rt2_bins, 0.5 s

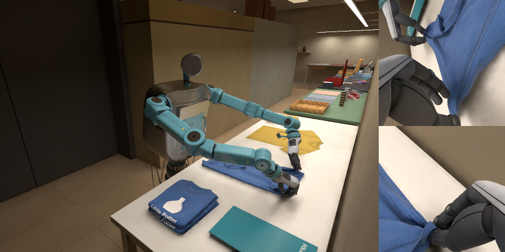R 723 -98 822, -5 25 -97, 94 34 4, 0, tips 14 40 125, 22 50 126, 6 45 124. L 707 141 843, 42 5 -91, -14 99 0, 28, tips 15 -25 125, 21 -68 126, 4 -69 125. Base. Camera 899 -950 1413, -60 73 -34, 77 63 -1

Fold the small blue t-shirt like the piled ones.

0 128 128 128 128 128 128 255 128 128 128 128 128 128 128 128 128 129 128 111 128 128 128 181 128 128 128 128 128 128 128 128 128 128 128 128
